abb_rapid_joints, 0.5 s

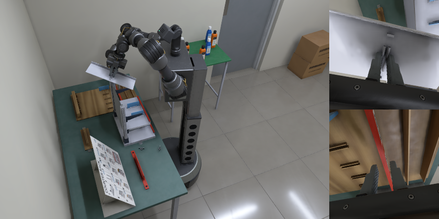R joints 89 45 -120 99 -47 11 37, 478 -280 930, -9 33 -94, -96 -27 0, 24. L joints 156 15 -115 113 -70 34 -100, 459 147 1404, 38 12 -92, -91 23 -35, 12. Torso joints 861. Base. Camera 320 1462 2428, -10 -69 -72, -99 12 3
T_ROB_R: MoveAbsJ [88.5,45.3,-120.4,98.5,-47.0,10.7,37.1], vmax, fine, tool0;
T_ROB_R: g_MoveTo 24.2;
T_ROB_L: MoveAbsJ [156.3,15.0,-114.6,113.5,-70.2,34.4,-100.1], vmax, fine, tool0;
T_ROB_L: g_MoveTo 12.2;
Set_torso [860.8];
Set_base [0.0,0.0,0.0];

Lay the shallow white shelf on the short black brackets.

T_ROB_R: MoveAbsJ [88.4,45.3,-120.4,98.5,-46.9,10.6,37.0], vmax, fine, tool0;
T_ROB_L: MoveAbsJ [153.9,14.8,-107.3,124.9,-63.5,40.0,-102.6], vmax, fine, tool0;
T_ROB_L: g_MoveTo 0.0;
Set_torso [862.2];
Set_base [-0.1,0.0,0.0];
